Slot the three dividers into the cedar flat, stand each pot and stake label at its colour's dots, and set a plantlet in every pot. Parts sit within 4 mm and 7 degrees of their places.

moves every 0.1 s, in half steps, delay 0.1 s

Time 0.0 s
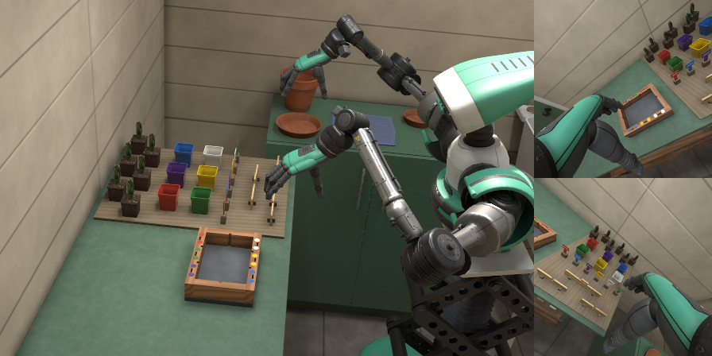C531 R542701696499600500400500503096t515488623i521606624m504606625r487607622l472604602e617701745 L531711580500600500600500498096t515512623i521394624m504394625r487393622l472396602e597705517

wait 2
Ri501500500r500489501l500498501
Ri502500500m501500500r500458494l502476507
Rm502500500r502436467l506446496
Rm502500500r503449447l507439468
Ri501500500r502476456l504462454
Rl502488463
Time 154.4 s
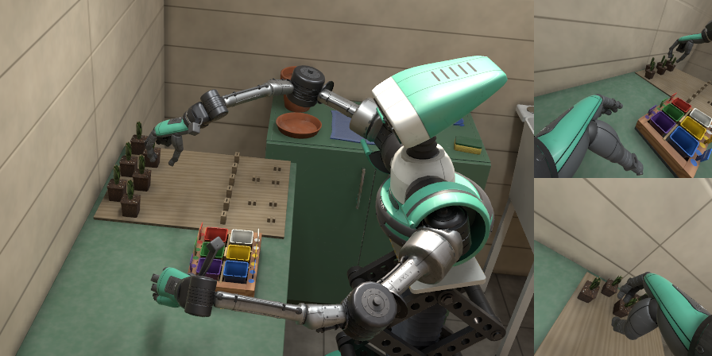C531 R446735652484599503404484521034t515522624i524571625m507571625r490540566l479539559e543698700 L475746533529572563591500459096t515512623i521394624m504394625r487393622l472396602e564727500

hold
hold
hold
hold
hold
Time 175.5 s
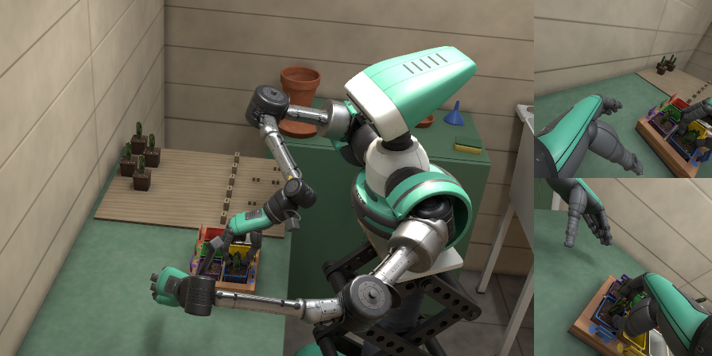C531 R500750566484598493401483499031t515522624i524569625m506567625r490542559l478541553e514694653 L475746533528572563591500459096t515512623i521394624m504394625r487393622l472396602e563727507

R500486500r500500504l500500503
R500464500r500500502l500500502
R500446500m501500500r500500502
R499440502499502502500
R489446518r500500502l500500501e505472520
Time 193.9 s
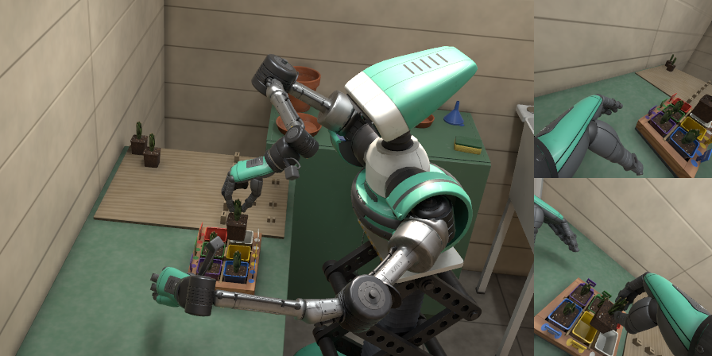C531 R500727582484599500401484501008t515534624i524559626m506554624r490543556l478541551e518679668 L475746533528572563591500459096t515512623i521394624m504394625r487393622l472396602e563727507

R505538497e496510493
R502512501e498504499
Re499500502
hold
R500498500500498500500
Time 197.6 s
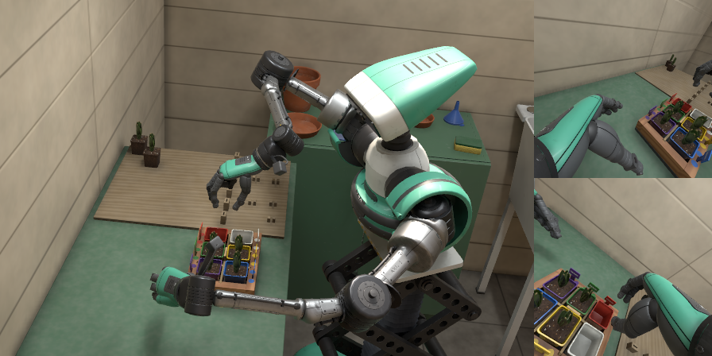C531 R490733602481598494402481498034t515522625i523572626m506571625r490541566l479540559e517684688 L475746533529572563591500459096t515512623i521394624m504394625r487393622l472396602e563727507

R446498591502504501500e528520586
R448498592e534522582
R448496592502502501500e537526578
R446498593502502499500e539526571
R446500593502504499500e540526565
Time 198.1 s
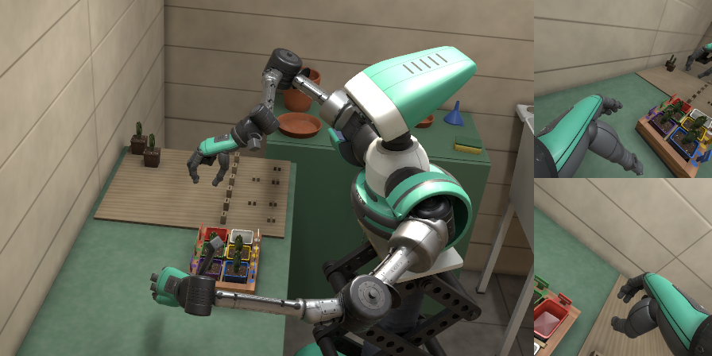C531 R474733630482598496402482501034t515523625i523572626m506571625r490541566l479540559e528692715 L475745533528572563591500459096t515512623i521394624m504394625r487393622l472396602e563727507

R446500593e539528554
R446500591502504501500e538528550
R446500591
R448504592500502500500
R448504593500504500500
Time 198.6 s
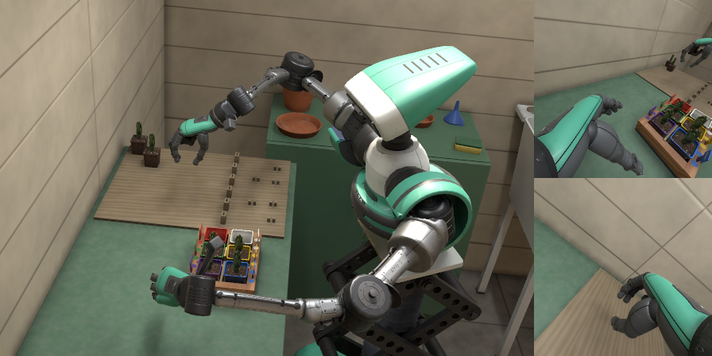C531 R461733652482598498402482503034t515523625i523572626m506571625r490541566l479540559e536698726 L475745533528572563591500459096t515512623i521394624m504394625r487393622l472396602e563727507

R446504593502504501500
R446504591
R446504591502502501500
R446504593502504501500e514508508
R446506591e511502505
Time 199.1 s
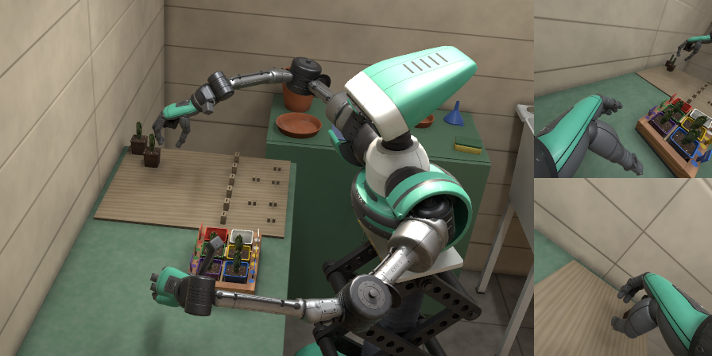C531 R446735680483598500402483506034t515523625i523572626m506571625r490541566l479540559e544704733 L475746533528572563591500459096t515512623i521394624m504394625r487393622l472396602e563727507

R448508592500504500500
R448512592502504501500
R449514588502504501500
R461522568
R475528545
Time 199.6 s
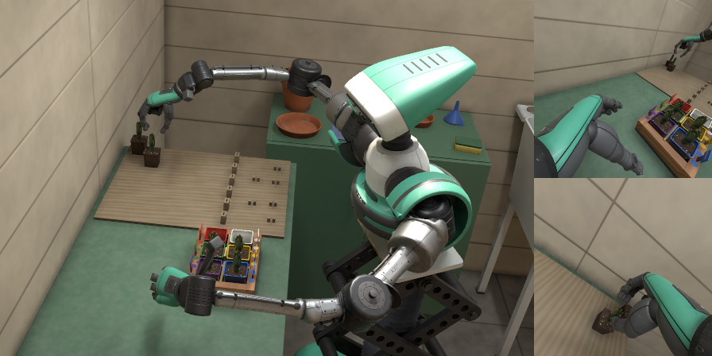C531 R433739703483599501402483508034t515523625i523572626m506571625r490541566l479540559e544705733 L475746533528572563591500459096t515512623i521394624m504394625r487393622l472396602e563727507

R488520522
hold
hold
hold
R500516500500502500500t500504500i500496500m500497500
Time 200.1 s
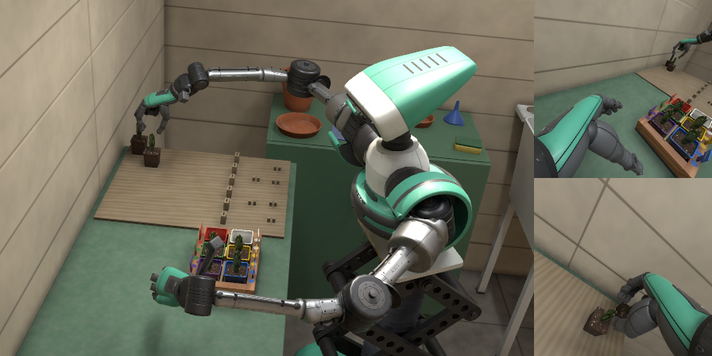C531 R431741706483599501402483508034t515523625i523572626m506571625r490541566l479540559e543706733 L475746533528572563591500459096t515512623i521394624m504394625r487393622l472396602e563727507

R500532500t500506500i500494500m500495500
R500540500t500506500i500494500m500495500
R500540500t500506500i500493500m500495500
R500530500t500505500i500494500m500495500
R500520500t500505500i500493500m500495500
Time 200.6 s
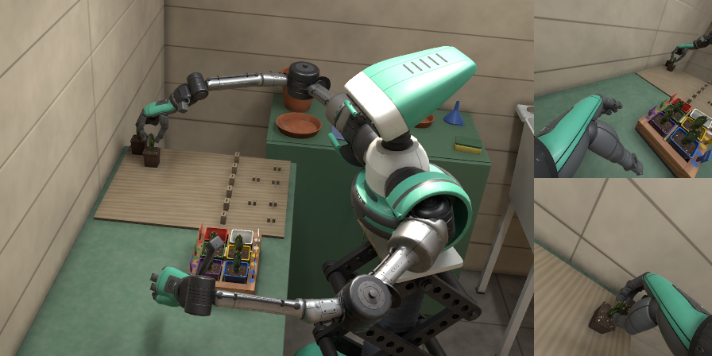C531 R431750706483599501402483509019t515530625i524564626m506565626r490541566l479540559e543708733 L475746533528572563591500459096t515512623i521394624m504394625r487393622l472396602e563727507

R500508500t500505500i500493500m500495500
Rt500500499i500498500m500494500
Rt500503499i500497499m500499500
Rt501508498i499496498m500499499
Rt501513497i499494498m500498498r500500497l500500498
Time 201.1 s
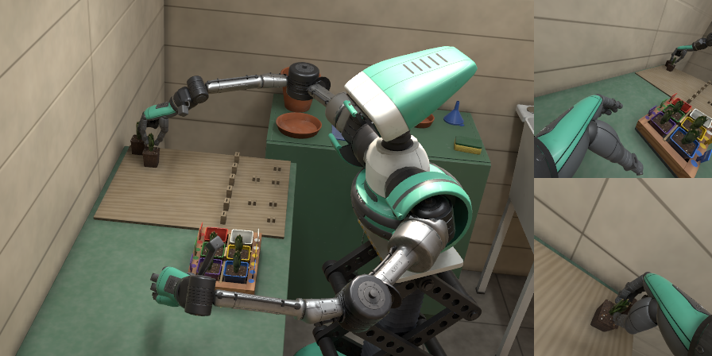C531 R431752706483599501402483509013t515531625i524559626m506559626r490541566l479540559e543708733 L475746533528572563591500459096t515512623i521394624m504394625r487393622l472396602e563727507

hold
Rm500496498l500500497
Ri499493498r500500497
Rt502510497l501501498
R500496500r500500497l501501498
R500476500t502511497r499500497l500501498
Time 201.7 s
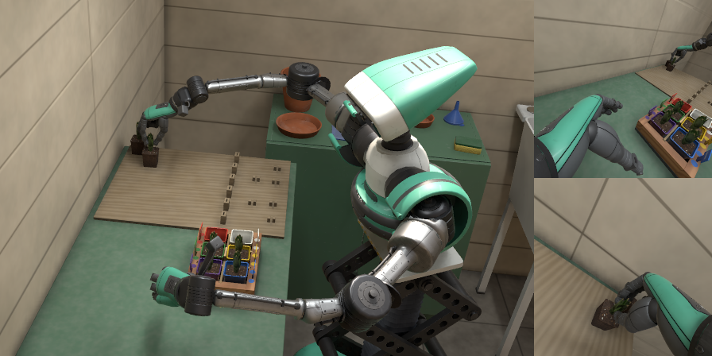C531 R431752706483599501402483509011t515533625i525559626m507560625r491541561l479540555e543708733 L475746533528572563591500459096t515512623i521394624m504394625r487393622l472396602e563727507

R503454497l500500498e500486500
R511446482r500501497l500500498e502484501
R520448464l500501498e502486501
R533458439t502512496i498492497m499495498r500501498e502492501
R543466418500498500500t503513496r499501499l500501499e501492496
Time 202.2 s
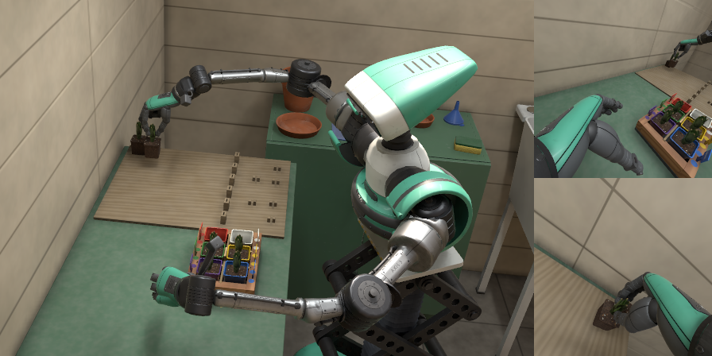C531 R434741701483598501402483509011t515533625i525559626m506560625r490541557l478541552e544706733 L475745533528572563591500459096t515512623i521394624m504394625r487393622l472396602e563727507

R548472409r499501499e497490497
R548476409501498498500l500500499e492486492
R550478408t502513496r500501499
R550482408501498498500
R548480407499496498500
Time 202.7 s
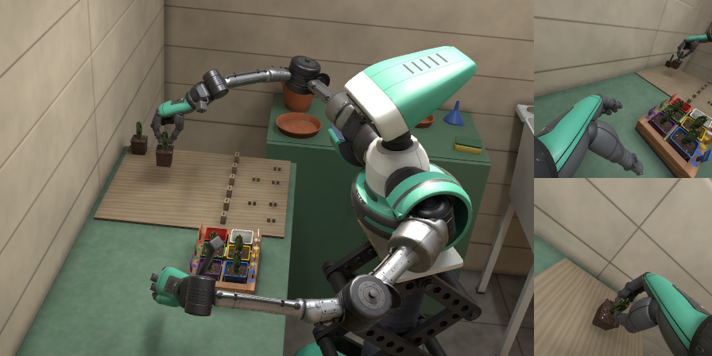C531 R448733674483599501402483507011t515533625i524558626m506559625r490543556l478542551e541702731 L475746533529572563591500459096t515512623i521394624m504394625r487393622l472396602e563727507

R548482407
R550484408500498500500e474470472
R550484408500498500500
R550484408
R550488408501496498500
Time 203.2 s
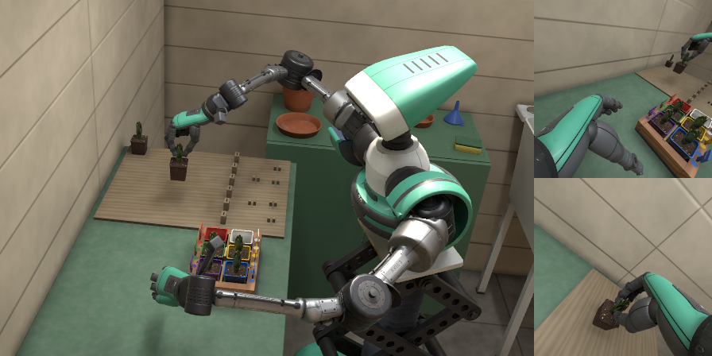C531 R459729651483599501402483506011t515533625i524558626m506559625r490543556l478542551e536696725 L475745533528572563591500459096t515512623i521394624m504394625r487393622l472396602e563727507

R548490407e466470451
R548490407e466466443
R550490408500498500500e467466437
R551492406e468468429
R551494406498496499500e471470424
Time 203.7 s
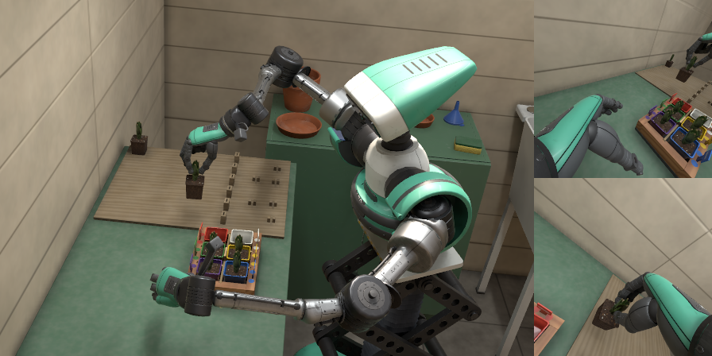C531 R472727626483599501401483503011t515533625i524558626m506559625r490543556l478542551e526689710 L475746533529572563591500459096t515512623i521394624m504394625r487393622l472396602e563728507

R550500408e474474420
R548504409e476480421
R546512413501498498500e479486418
R534530437501498498500e483498439
R520540466498498499500e489508466
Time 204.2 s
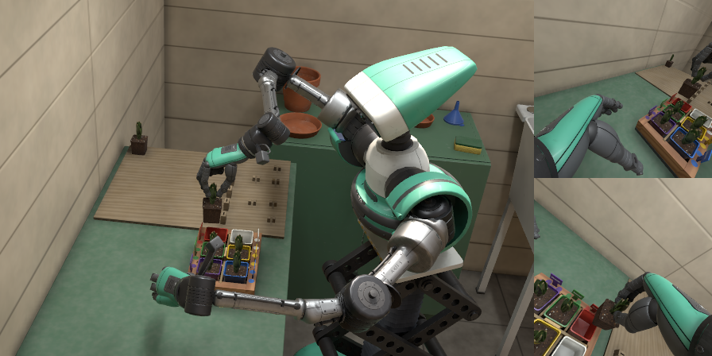C531 R485730600485599500401485501011t515533625i524558626m506559625r490543556l478542551e518682686 L475746533529572563591500459096t515512623i521394624m504394625r487393622l472396602e563727507

R507526489
R502508499
hold
hold
R502502501500504500500
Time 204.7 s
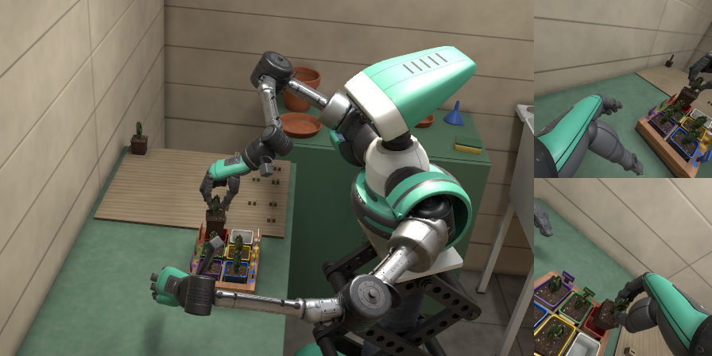C531 R486734599485599499401485501011t515533625i524558626m506559625r490543556l478542551e517683685 L475746533528572563591500459096t515512623i521394624m504394625r487393622l472396602e563727507

R502504499498510499500
R502504499498512499500
R504506499498512499500
R504518499498510499500
R502532501498508499500
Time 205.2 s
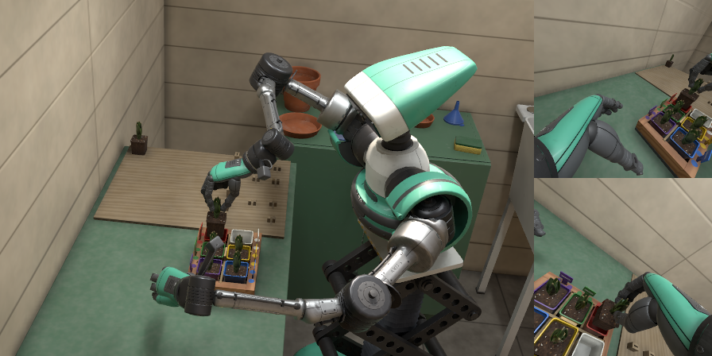C531 R487736598485599499402485511011t515533624i524558626m506559625r490543556l478542551e516684682 L475746533528572563591500459096t515512623i521394624m504394625r487393622l472396602e563727507

R502544501
R502552501
R502552501e494514492
R502544501
R500522500i498491497m501497499
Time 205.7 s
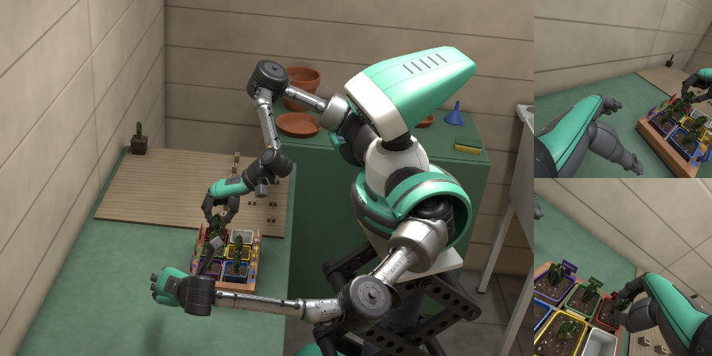C531 R487748598485599499402486513011t515533624i524558626m506559625r490543556l478542551e514688680 L475746533529572563591500459096t515512623i521394624m504394625r487393622l472396602e563728506

R500506500
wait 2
Rt502510498i498493498m500497499
R500498500t500503499i499498499m500499499
R499498502500502500500t500499500i500501500m500501500
Rt500499500i500501500m500501500
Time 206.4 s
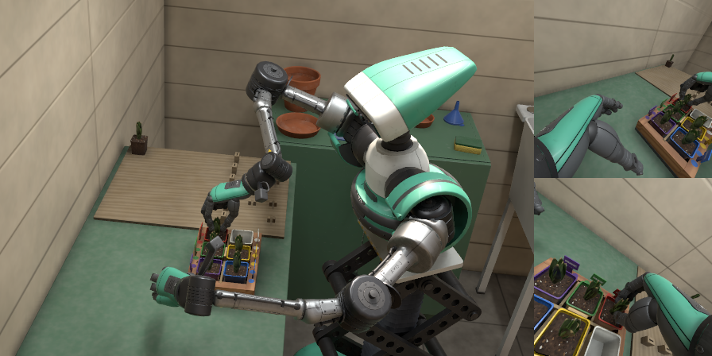C531 R487750598485599499402485513013t515532625i524559626m507560625r490543556l478542551e514689680 L475746533528572563591500459096t515512623i521394624m504394625r487393622l472396602e563728506

Rt500498500i500502500m500502500
Rt500498500i500502500m500503500
Rt500495500i500507500m500506500r500499501l500499501
Rt500491499i500511499m500510500r500499502
R502498501t500493499r500500505l501498505
R502494501t500496500i500505500r500499504l501499504
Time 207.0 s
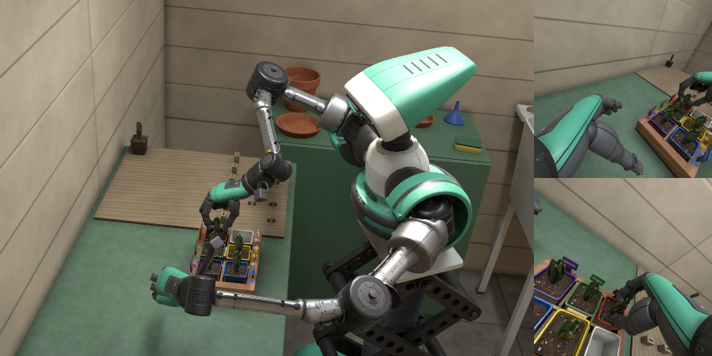C531 R487750598485599499402485513029t515525624i524569625m507569625r490542557l478541552e514689680 L475746533528572563591500459096t515512623i521394624m504394625r487393622l472396602e563728506

R500474500r500499507l501498504
R500454500l501499505
R500442500r500499505
R496442507r500500502
R480454536e514484541
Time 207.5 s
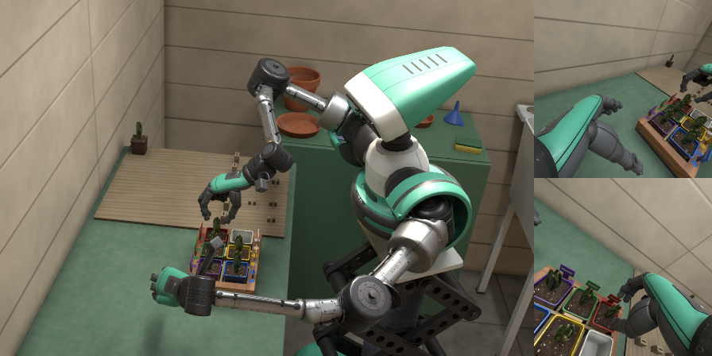C531 R487742598485599499402485513034t515522625i524572626m507572625r490540565l479538559e515686681 L475746533528572563591500459096t515512623i521394624m504394625r487393622l472396602e563728506

R463472567e517494573
R454484587500498500500e521508584
R449490594e524518587
R448492593e528522586
R448494593502500501500e532524581
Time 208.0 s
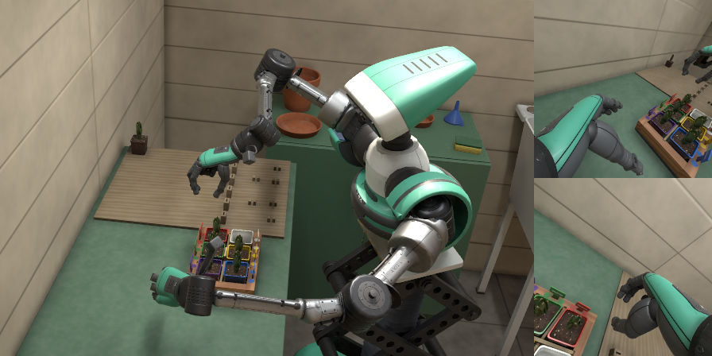C531 R476734618485599498402485513034t515522625i524572626m507572625r490541566l479539560e522687703 L475746533528572563591500459096t515512623i521394624m504394625r487393622l472396602e563727507

R449496594e534526574
R449496594502498501500e536526566
R448498593e538524560
R448500593
R448500593
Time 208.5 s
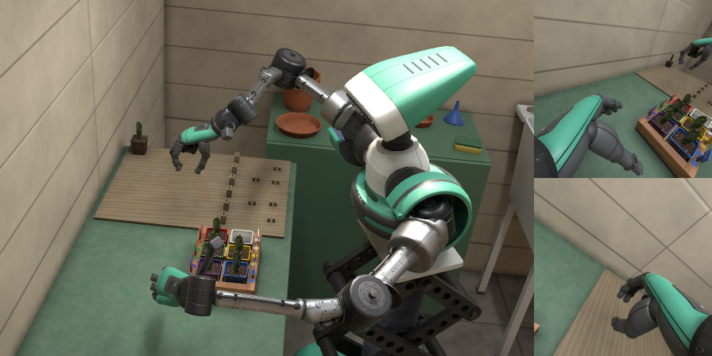C531 R464733641485599500402485511034t515522625i524572626m507572625r490541566l479539560e530693718 L475746533528572563591500459096t515512623i521394624m504394625r487393622l472396602e563727507

R449500594
R448500593501500502500
R448500593
R448502593e527514524
R449502594500498500500e522508518
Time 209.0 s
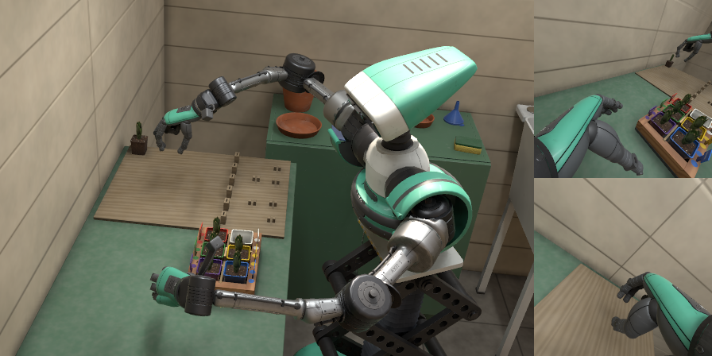C531 R450733667484599500402484511034t515522625i524572626m507572625r490541566l479539560e538700728 L475746533528572563591500459096t515512623i521394624m504394625r487393622l472396602e563727507

R449502594
R448504593501500502500
R448506593
R448504593501500502500
R448506593
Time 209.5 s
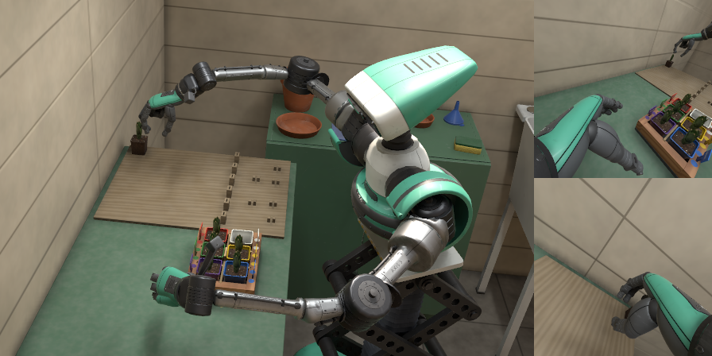C531 R436734693484599501402484510034t515522625i524572626m507572625r490541566l479539560e542703731 L475746533528572563591500459096t515512623i521394624m504394625r487393622l472396602e563727507

R449508594
R449512594501498502500e483496487 Le500502500
R451514588
R461520568
R473526545
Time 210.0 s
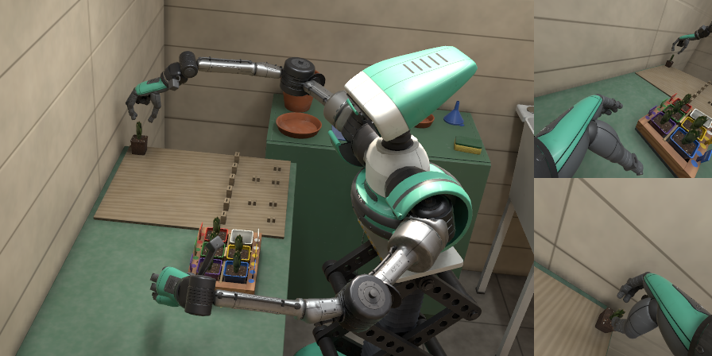C531 R422737718483599501402483509034t515522625i524572626m507572625r490541566l479539560e538703728 L475746533528572563591500459096t515512623i521394624m504394625r487393622l472396602e563727507

R486518521
hold
hold
hold
R500516500t500504500i500495500m500497500
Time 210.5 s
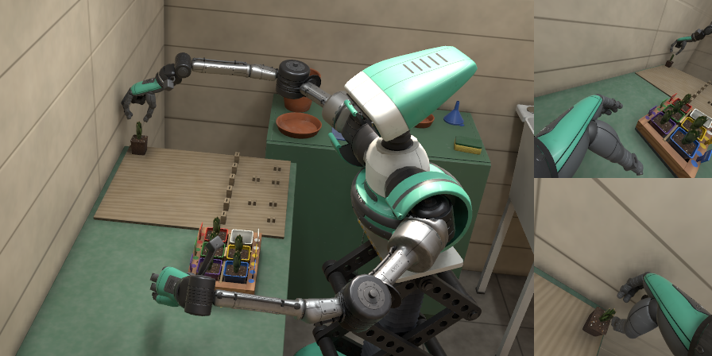C531 R419741724483599501402483509034t515522625i524572626m507572625r490541566l479539560e535704726 L475746533528572563591500459096t515512623i521394624m504394625r487393622l472396602e563727507

R500534500t500506500i500493500m500495500
R502542501t500506500i500493500
R502540501t500505500i500493500m500495500
R502532501t500505500i500493500m500495500
R500520500t500505500i499493500m500495500
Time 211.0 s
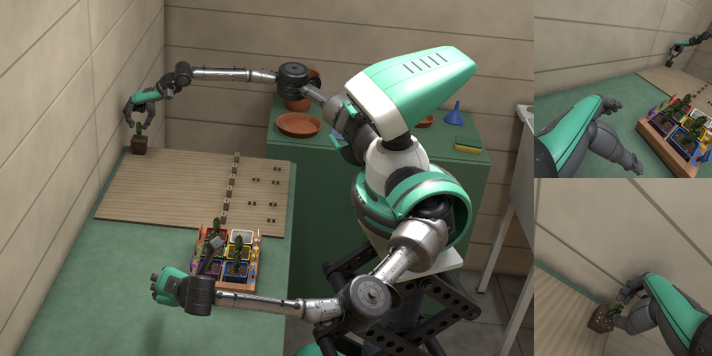C531 R419750724483599501402483509020t515529625i524563626m507566625r490541566l479539560e535707727 L475746533528572563591500459096t515512623i521394624m504394625r487393622l472396602e563727507

R500508500t500505500i499493499m500495500
R501502498t500500499i500498499m500495500
Rm500495500
Rm500495500
Rm500495500
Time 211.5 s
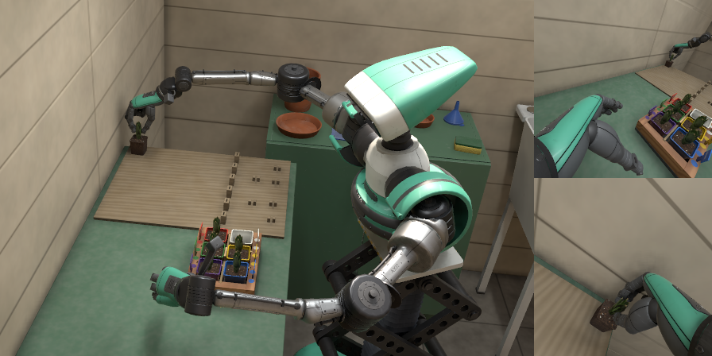C531 R419752724483598501402483509012t514531624i524559626m507558625r490541566l479539560e535708727 L475746533528572563591500459096t515512623i521394624m504394625r487393622l472396602e563727507

Rt501500500m500495500
Rm499499500
Rt501505499i499497499m499498498r500500499l500501499
Rr500500497l500500498
R501494498l500500497
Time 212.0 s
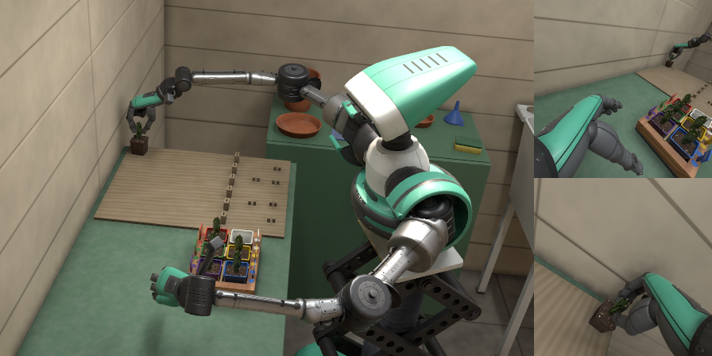C531 R419752724483599501402483509011t515530624i524558625m506554625r490541566l479539559e535708727 L475746533528572563591500459096t515512623i521394624m504394625r487393622l472396602e563727507

R506474491t500506499i499496499r500500497l501500497
R516450478t500507499m500498500r500500497
R534442453500498500500l501501498e522480518
R548444430t501508498i499495498m500497499r500500497l500500498
R556450418t501508497l500500498
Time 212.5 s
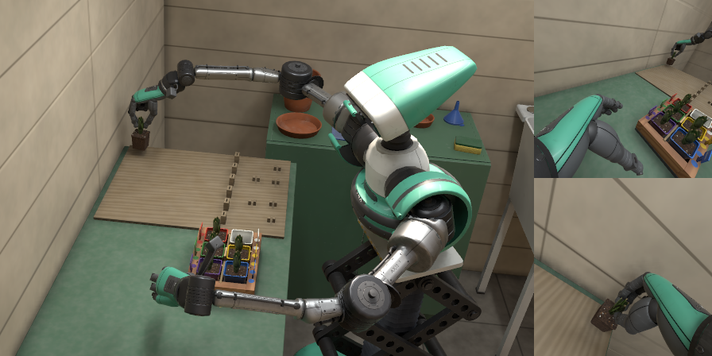C531 R422744719483598501402483508008t515532624i524558625m506553625r490540561l479539555e538705729 L475746533529572563591500459096t515512623i521394624m504394625r487393622l472396602e563727507

R559456414501498498500t501510497i499494498m500496498r500501497l500500498
R559460414l500501498
R559462412t501510497i499493498m500496498r500501498
R560466411499498498500r500501498l500501499
R562466409e502488499
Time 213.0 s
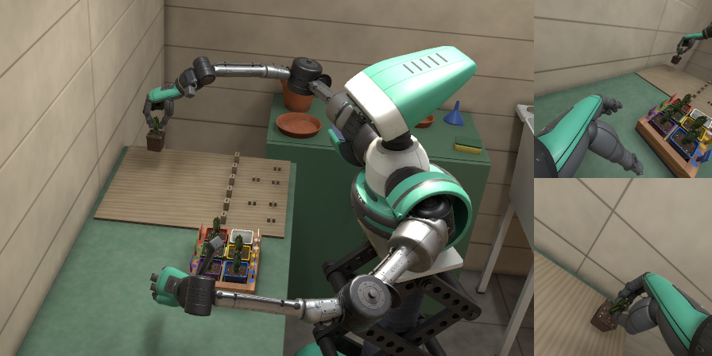C531 R437733696483598502402482507007t515532624i524557625m506553625r490541558l479540552e544704733 L475746533529572563591500459096t515512623i521394624m504394625r487393622l472396602e563727507

R562468409e497482495
R560470409501498498500t502511497r499501499l500501499e489480489
R560472409e483480485
R562474409499498498500e484474483
R562476409499496498500
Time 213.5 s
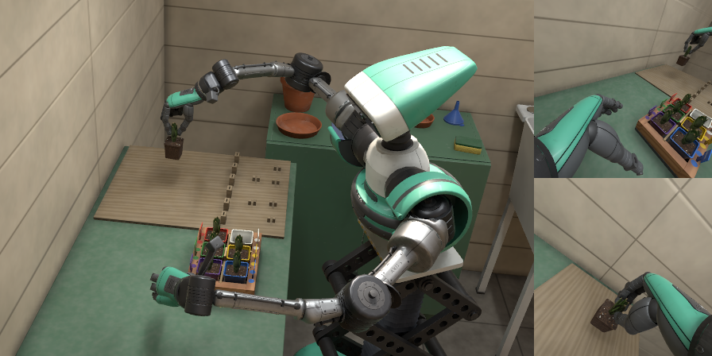C531 R455724670483598501402483506007t515532624i524557625m506553624r490543556l478542551e542699730 L475745533529572563591500459096t515512623i521394624m504394625r487393622l472396602e563727507

R562478409
R562480409
R562480409
R562482409501498498500e469456452
R560486409e471452446
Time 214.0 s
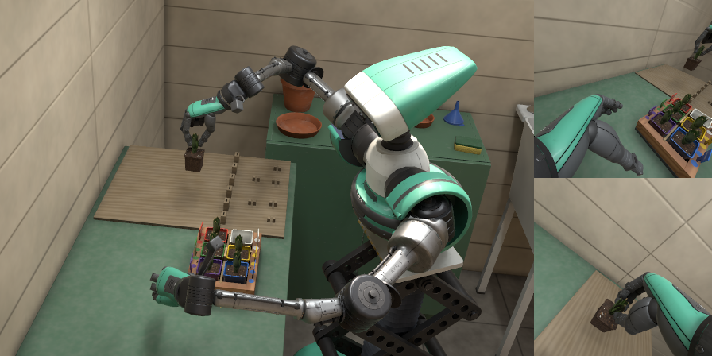C531 R469719647483599500401483504007t515532624i524557625m506553624r490543556l478542551e536692723 L475746533529572563591500459096t515512623i521394624m504394625r487393622l472396602e563727507

R563488407500498500500e469456440
R562492409e470458434
R562496409e472460428
R562504409501498498500e474464422
R560512409499496498500e477468417
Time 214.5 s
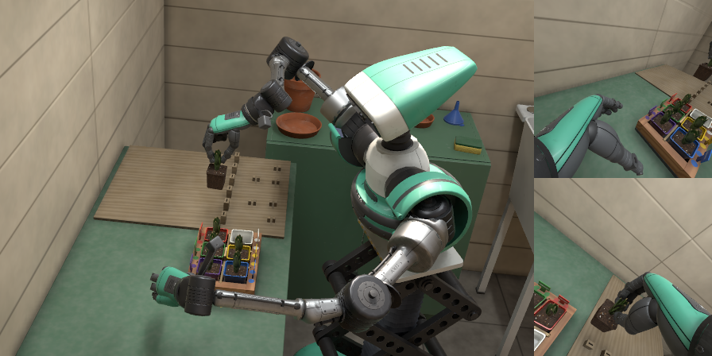C531 R486716622483599501401483503007t515532624i524557625m506553624r490543556l478542551e528680706 L475746533529572563591500459096t515512623i521394624m504394625r487393622l472396602e563728507

R559520412e479474416
R555540420e479486416
R548558432500498500500e480498422
R530568458e481512449
R513562483e486514474
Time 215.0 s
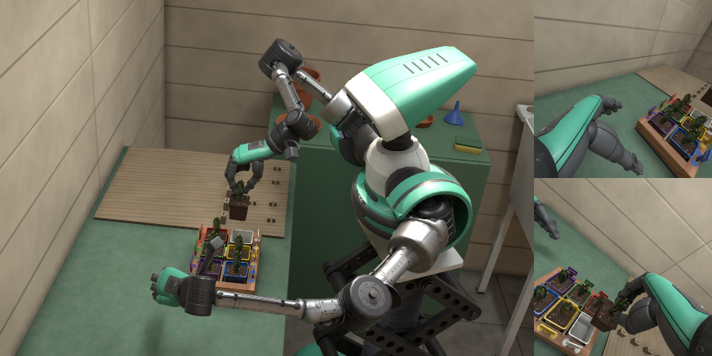C531 R501727598484599500401484501007t515532624i524557625m506553624r490543556l478542551e521675682 L475746533528572563591500459096t515512623i521394624m504394625r487393622l472396602e563727507

R503538497e490514491
Re496506499
hold
hold
R501504504496496499500
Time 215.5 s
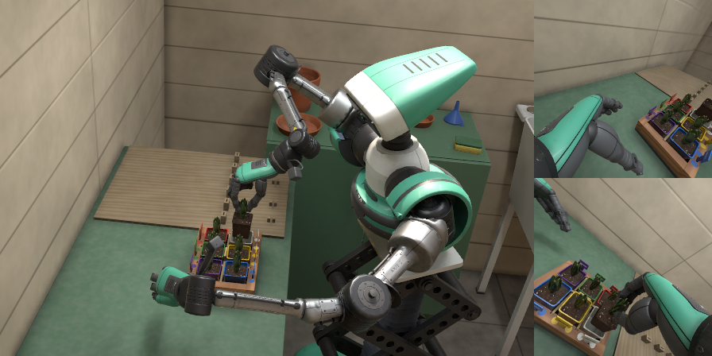C531 R502734597484599500401484501007t515532624i524557625m506553624r490543556l478542551e519677680 L475745533528572563591500459096t515512623i521394624m504394625r487393622l472396602e563727507

R502510507492492500500
R502522507494494500500
R501532504496496499500
R500546500
R500554500498500499500e492514490
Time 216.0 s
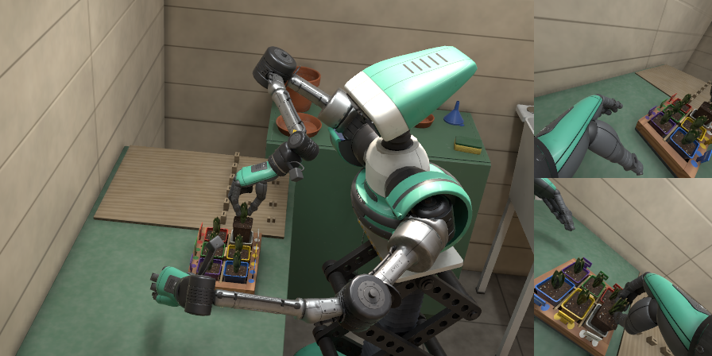C531 R502738598485599495401485497007t515532624i524557625m506553624r490543556l478542551e518680684 L475745533528572563591500459096t515512623i521394624m504394625r487393622l472396602e563727507

R500552500t502511497m499497499e493512488
R502542501499502502500e491514487
R502524501
hold
R500500500
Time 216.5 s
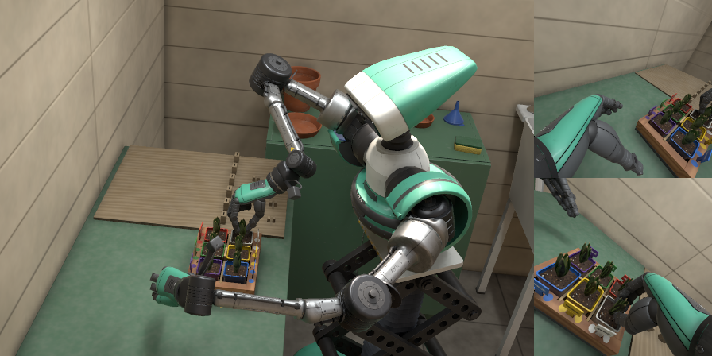C531 R502750598484599495401484498007t515533624i524557625m506552625r490543556l478542551e516684681 L475745533528572563591500459096t515512623i521394624m504394625r487393622l472396602e563727507

hold
Rt502508498i499494498m500499499
Rt501503500i500498500m500499500
Rt500499500i500501500m500501500
R500498500t500499500i500501500m500501500
R500498500t500498500i499502500m500502500
Rt500498500i500502500m500503500
